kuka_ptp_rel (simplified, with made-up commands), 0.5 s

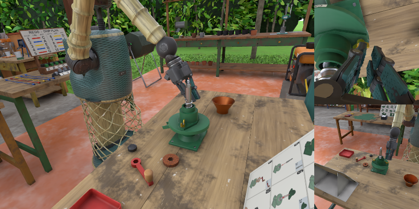R joints 147 1 10 106 -20 -13 42, 835 -126 157, 48 7 -87, 25 94 21, 13. Torso joints 505. Base. Camera 1207 -730 453, -63 66 -41, 74 66 -8

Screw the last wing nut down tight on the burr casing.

PTP_REL {A1 2.07, A2 -6.33, A3 -5.44, A4 7.97, A5 -13.16, A6 23.94, A7 -9.37}
